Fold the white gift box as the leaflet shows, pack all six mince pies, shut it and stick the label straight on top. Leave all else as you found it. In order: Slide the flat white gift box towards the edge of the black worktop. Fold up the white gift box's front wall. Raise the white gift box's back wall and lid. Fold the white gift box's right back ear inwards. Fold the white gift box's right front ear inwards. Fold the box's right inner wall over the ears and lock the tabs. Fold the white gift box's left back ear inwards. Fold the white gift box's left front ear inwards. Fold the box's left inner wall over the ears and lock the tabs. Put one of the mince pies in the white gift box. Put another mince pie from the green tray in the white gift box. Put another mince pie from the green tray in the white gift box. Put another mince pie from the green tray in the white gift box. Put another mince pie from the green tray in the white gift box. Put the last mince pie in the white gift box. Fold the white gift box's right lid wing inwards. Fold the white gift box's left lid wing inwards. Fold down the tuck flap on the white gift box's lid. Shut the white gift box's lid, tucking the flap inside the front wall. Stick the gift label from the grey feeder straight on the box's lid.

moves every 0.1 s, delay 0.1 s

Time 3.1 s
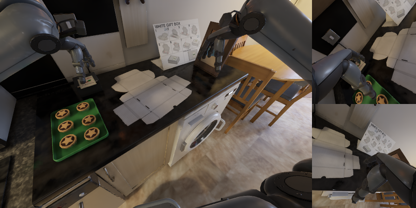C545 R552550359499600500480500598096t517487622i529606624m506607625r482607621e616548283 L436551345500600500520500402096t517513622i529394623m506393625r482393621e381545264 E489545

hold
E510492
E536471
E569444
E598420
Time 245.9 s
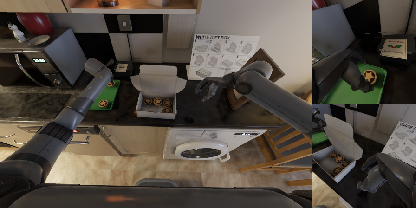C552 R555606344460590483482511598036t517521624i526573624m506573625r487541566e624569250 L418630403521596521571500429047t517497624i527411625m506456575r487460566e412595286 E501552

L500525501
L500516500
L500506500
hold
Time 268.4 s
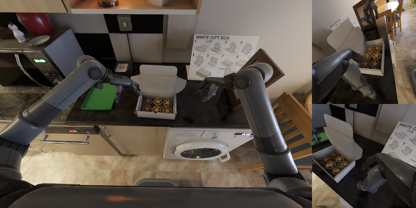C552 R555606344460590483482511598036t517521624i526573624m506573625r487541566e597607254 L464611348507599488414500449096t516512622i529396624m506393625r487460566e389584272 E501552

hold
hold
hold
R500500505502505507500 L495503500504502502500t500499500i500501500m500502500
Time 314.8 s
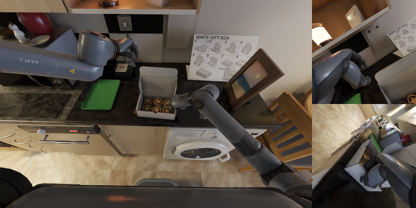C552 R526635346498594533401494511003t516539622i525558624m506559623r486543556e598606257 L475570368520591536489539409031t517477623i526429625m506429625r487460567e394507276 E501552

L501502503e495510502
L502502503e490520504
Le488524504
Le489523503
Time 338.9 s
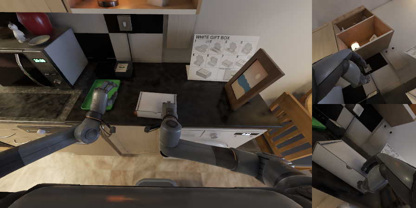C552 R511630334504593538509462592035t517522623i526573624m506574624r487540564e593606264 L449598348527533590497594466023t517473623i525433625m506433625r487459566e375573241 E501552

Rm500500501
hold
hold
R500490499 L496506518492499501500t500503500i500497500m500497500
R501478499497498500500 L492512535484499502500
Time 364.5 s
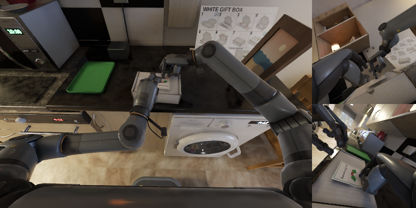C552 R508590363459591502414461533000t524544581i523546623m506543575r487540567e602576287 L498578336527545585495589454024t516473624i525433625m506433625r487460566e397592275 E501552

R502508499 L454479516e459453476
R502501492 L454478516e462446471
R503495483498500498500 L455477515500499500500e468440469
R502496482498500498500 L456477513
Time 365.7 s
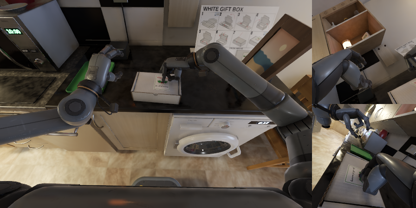C552 R508590355462592499413464534000t524544581i523547624m506543575r487540567e605575283 L464562345527546585495589454052t516487624i527419625m506419625r487460566e373547251 E501552

hold
hold
L500500498
hold
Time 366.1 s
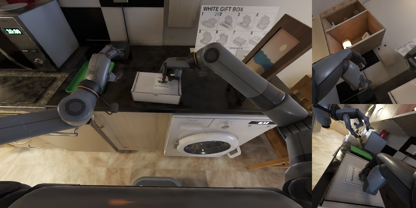C552 R508590355462592499413464534000t524544581i523547624m506543575r487540567e605575283 L464562345527546585495589454052t516487624i527419625m506419625r487460566e372547251 E501552

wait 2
L500500500
R500502500
R500504500
R500505500
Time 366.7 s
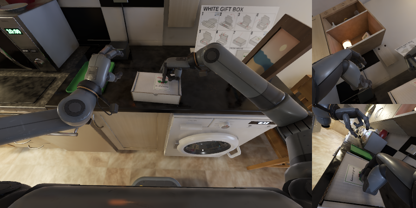C552 R508590355462592499413464534000t524544581i523547624m506543575r487540567e605575283 L464561345527546585495589454052t516487624i527419625m506419625r487460566e373547251 E501552

R500506500
hold
hold
hold
R499498497
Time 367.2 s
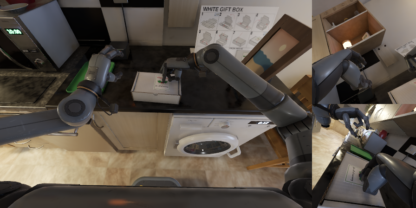C552 R508590355461592499413464534000t524544581i524547624m506543575r487540567e605576283 L464561345527546585495589454052t516487624i527419625m506419625r487460566e372547251 E501552

R498491492500500499500
R496489484501500500500
R496493477
R497502482
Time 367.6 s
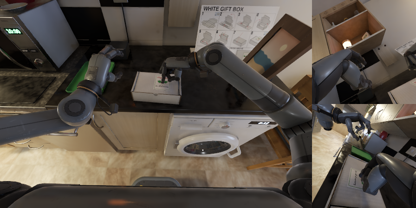C553 R507587350462592500413464534000t524544581i524547624m506543575r487540567e607575281 L464562345527546585495589454052t516487624i527419625m506419625r487460566e373547251 E501552

R499508492
R500507499
hold
hold
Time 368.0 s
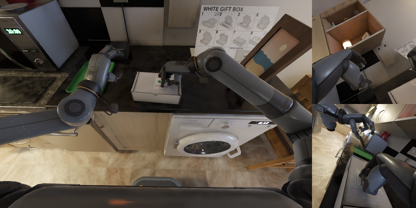C553 R507589346461592500413464534000t524544581i524547624m506543575r487540567e609576279 L464562344527546585495589454052t516487624i527419625m506419625r487460566e372547251 E501552

hold
hold
R500502500
R500504500
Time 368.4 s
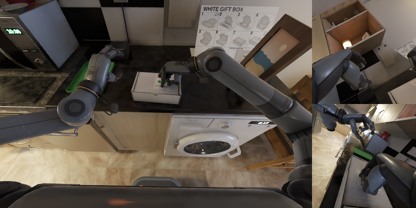C552 R507589346461592500413464534000t524544581i524547624m506543575r487540567e609576279 L464562345527546585495589454052t516487624i527419625m506419625r487460566e372547251 E501552

R500505500
R500504500
R500505500
R500505500500500500500
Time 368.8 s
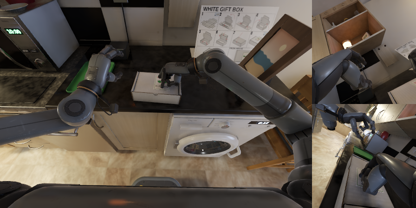C552 R507591347461592500413463534000t524544581i524547624m506543575r487540567e609576279 L464561345527546585495589454052t516487624i527419625m506419625r487460566e372547251 E501552

hold
hold
R501491500
R505477499
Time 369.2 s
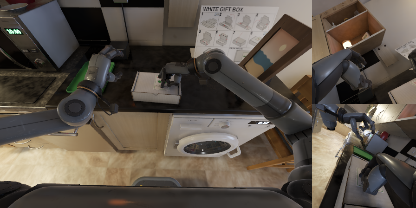C552 R507590347461592500413463534000t524544581i524548624m506543575r487540567e609576279 L464562345527546585495589454052t516487624i527419625m506419625r487460566e372547251 E501552

R517469498
R530470495
R540472493
R546474493
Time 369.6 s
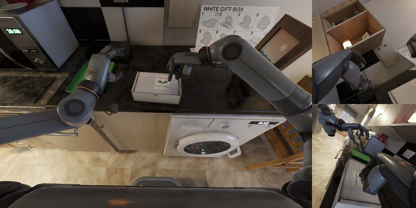C552 R517578345461592500413463534000t524544581i524547624m506543575r487540567e612572276 L464562345527546585495589454052t516487624i527419625m506419625r487460566e373547251 E501552

R548474493
R545475493
R533482495
R520489497e505491493
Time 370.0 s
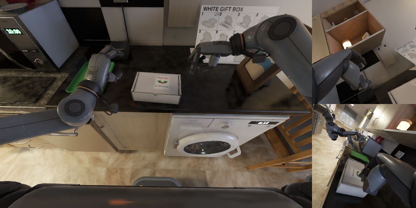C552 R536567342461592501414463534000t524544581i524547624m506543575r487540567e619566267 L464562345527546585495589454052t516487624i527419625m506419625r487460566e372547251 E501552

R510495499
hold
hold
hold
Rt500501502i500503501
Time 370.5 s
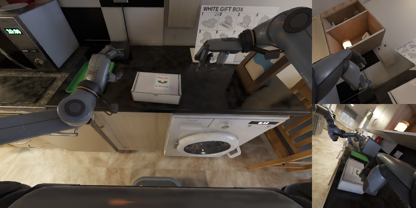C552 R540565342461592500414463534000t524544581i524547624m506543575r487540567e621564264 L464562345527546585495589454052t516487624i527419625m506419625r487460566e373547251 E501552

Rt499499516i501515504m500501511
Rt496482536i503536504m500511531
Rt494453539i504546500m500540545
Rt495449524i504542496m500560535
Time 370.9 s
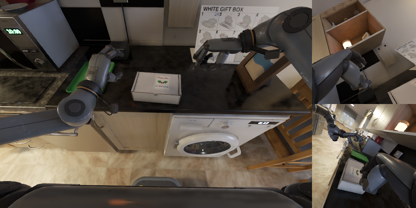C552 R540565342461592500413463534007t521536608i526571629m506548599r487540567e621564265 L464562345527546585495589454052t516487624i527419625m506419625r487460566e372547251 E501552

Rt497462505m500544516
Rt499483497i501514496m500524501
Rt500493498m500511499
Rm500507500
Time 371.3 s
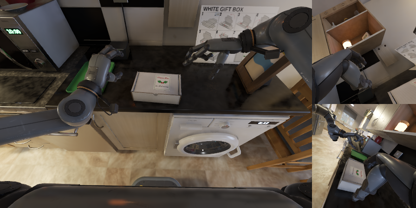C552 R540565342461592500413463534096t517489622i529604624m506602624r487540567e621564265 L464562345527546585495589454052t516487624i527419625m506419625r487460566e372547251 E501552

Ri500503499
hold
hold
hold
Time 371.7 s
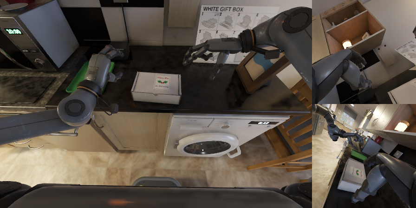C552 R540565342461592500413463534096t517487622i529606624m506607624r487540567e621564265 L464562345527546585495589454052t516487624i527419625m506419625r487460566e372547251 E501552

hold
hold
hold
hold
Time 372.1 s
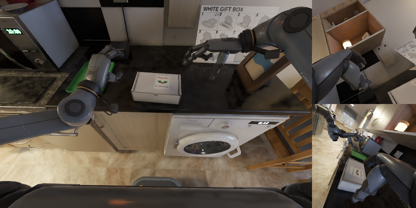C552 R540565342461592500413463534096t517487622i529606623m506607624r487540567e621564265 L464562345527546585495589454052t516487624i527419625m506419625r487460566e372547251 E501552

hold
hold
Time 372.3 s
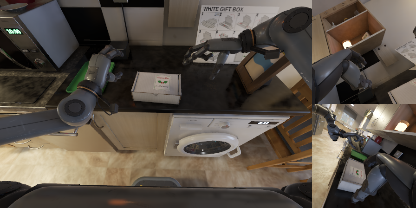C552 R540565342461592500413463534096t517487622i529606623m506607624r487540567e621564265 L464562345527546585495589454052t516487624i527419625m506419625r487460566e372547251 E501552

hold
hold
hold
hold
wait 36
done
